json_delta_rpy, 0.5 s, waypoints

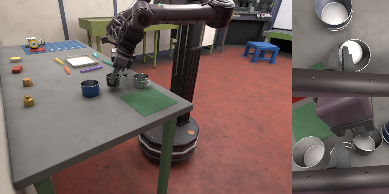R 540 214 63, 33 70 -64, 91 -42 0, 0. L 615 233 56, 35 -22 -91, -55 -84 -1, 7. Camera 925 869 364, -53 -69 -48, -80 60 3

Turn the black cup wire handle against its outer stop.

{"right": {"position": {"x": -2.7, "y": -9.2, "z": 1.7}, "rotation": {"roll": 0.1, "pitch": 0.1, "yaw": 0.3}}, "left": {"position": {"x": 0.7, "y": -1.6, "z": 1.0}, "rotation": {"roll": -0.5, "pitch": -0.2, "yaw": 0.4}, "grip": 0.00}}
